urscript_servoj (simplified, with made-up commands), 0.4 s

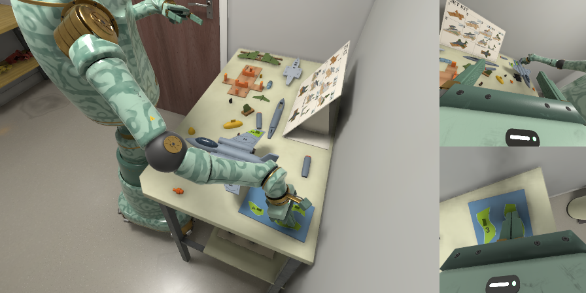R joints 37 52 -54 57 58 -51 -111, 499 -566 808, 35 -30 -89, -65 -76 0, 0. L joints -30 37 28 136 -82 61 -57, 325 239 1128, 54 -84 -12, -77 -54 35, 110. Torso joints 418. Base. Camera 223 -838 1540, 13 65 -75, 98 -22 -2
right: servoj([0.6537, 0.9087, -0.9506, 0.9953, 1.0045, -0.8939, -1.9439])
right: rq_move(254)
left: servoj([-0.5177, 0.6524, 0.4938, 2.3678, -1.4381, 1.0723, -1.0034])
left: rq_move(0)
set_torso([0.418])
set_base([0.000, 0.000, 0.0000])

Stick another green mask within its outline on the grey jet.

right: servoj([0.6513, 1.0810, -0.9180, 1.4066, 1.0695, -1.1837, -1.6821])
set_base([0.000, 0.000, 0.0002])
